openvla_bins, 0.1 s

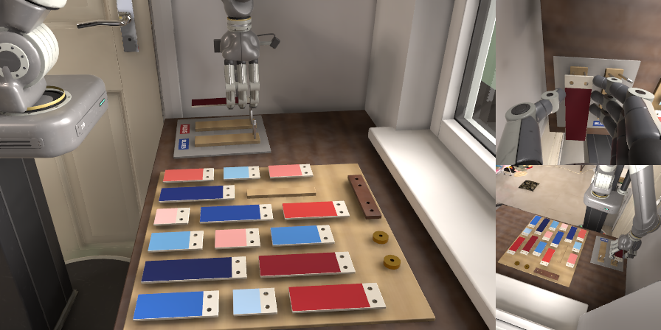R -18 -184 1221, 2 87 50, 9 49 -87, 46, tips 0 -36 176, 30 34 178, 0 34 178, -30 34 178. Camera 548, -2 -87 -50

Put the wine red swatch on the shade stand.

129 132 130 130 128 129 52 128 128 128 128 128 128 128 128 128 128 128 128
